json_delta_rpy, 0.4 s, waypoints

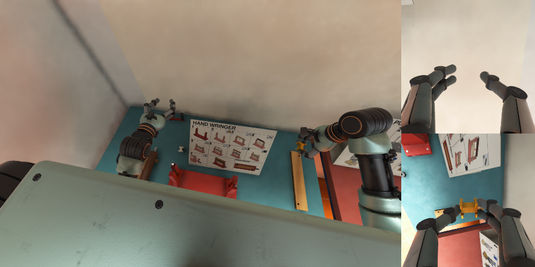R 429 -348 321, 15 3 -99, 98 -9 15, 25, tips 0 -20 145, 12 22 147, -12 22 147. L 484 239 397, 98 -2 -19, 4 100 6, 43, tips 0 31 145, 12 -29 146, -12 -30 147. Base. Camera 116 12 860, 48 9 -87, 19 -98 0

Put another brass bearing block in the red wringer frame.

{"right": {"position": {"x": -2.7, "y": 3.5, "z": 8.0}, "rotation": {"roll": -0.6, "pitch": -0.5, "yaw": 5.1}, "grip": 0.08, "thumb": {"thumb_x": 0.0, "thumb_y": 15.8, "thumb_z": -6.3}, "index": {"index_x": 0.0, "index_y": -13.7, "index_z": -4.0}, "middle": {"middle_x": 0.0, "middle_y": -13.7, "middle_z": -4.0}}, "left": {"position": {"x": 0.6, "y": 0.0, "z": -0.3}, "rotation": {"roll": -0.7, "pitch": 0.2, "yaw": 0.3}, "thumb": {"thumb_x": 0.0, "thumb_y": -0.7, "thumb_z": 0.0}, "index": {"index_x": 0.0, "index_y": 0.2, "index_z": 0.0}, "middle": {"middle_x": 0.0, "middle_y": -0.1, "middle_z": -0.1}}, "base": {"forward": 0.7, "left": 0.4, "turn_left": 0.0}}
